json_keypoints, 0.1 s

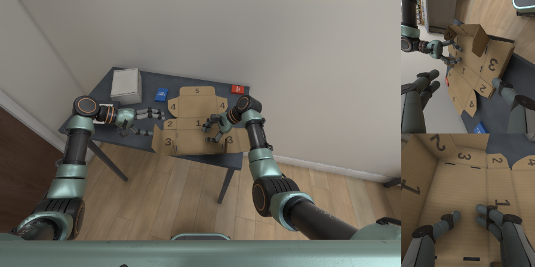R 568 -29 803, 2 63 -78, 98 15 15, 27, tips 0 -22 145, 12 22 147, -12 22 146. L 543 181 899, 17 -79 -59, -12 57 -81, 96, tips 0 53 146, 12 -60 146, -12 -60 147. Base. Head 0 55. Camera 122 2 1445, 57 0 -82, 0 -100 0
{"right": {"points": [565.4, -103.7, 896.1, 544.9, -32.3, 799.0, 590.8, -25.1, 806.0], "thumb": [0.0, -22.4, 145.1], "index": [11.5, 21.8, 146.7], "middle": [-11.5, 21.6, 146.3]}, "left": {"points": [521.9, 275.9, 969.5, 535.6, 214.2, 852.0, 549.9, 147.6, 946.3], "thumb": [0.0, 53.2, 146.4], "index": [11.5, -60.3, 146.4], "middle": [-11.5, -60.3, 146.5]}, "base": [0.0, 0.0, 0.000], "head": [-0.001, 0.960]}

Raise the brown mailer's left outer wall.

{"right": {"points": [562.8, -105.7, 884.1, 537.4, -36.0, 785.9, 590.4, -27.6, 793.1], "thumb": [0.0, -32.4, 148.0], "index": [11.5, 22.1, 146.8], "middle": [-11.5, 16.7, 145.2]}, "left": {"points": [523.4, 272.9, 965.5, 537.8, 209.8, 848.2, 551.8, 143.4, 946.2], "thumb": [0.0, 56.2, 146.4], "index": [11.5, -60.5, 146.2], "middle": [-11.5, -60.7, 146.4]}, "base": [0.0, -0.1, 0.000], "head": [0.000, 0.960]}
